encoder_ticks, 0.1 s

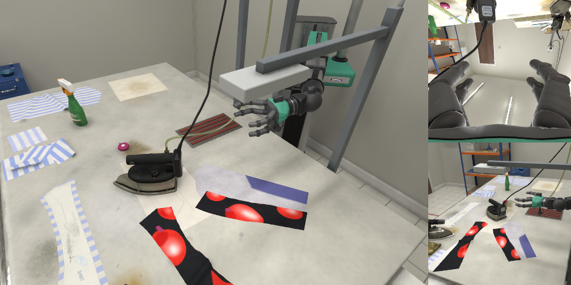R joints 9 100 100 -83 -53 -5, 836 -329 263, 47 -88 -10, 88 47 0, 106, tips 18 -61 147, 18 61 147, -18 61 147, -18 -61 147. Torso joints 748. Camera 1549 -311 713, -78 -13 -61, -17 99 0
2156,100,100,1109,1447,1996,106,18,-61,147,18,61,147,-18,61,147,-18,-61,147,748

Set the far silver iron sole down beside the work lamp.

2156,100,100,1097,1447,2003,106,18,-61,146,18,61,147,-18,61,147,-18,-61,147,720
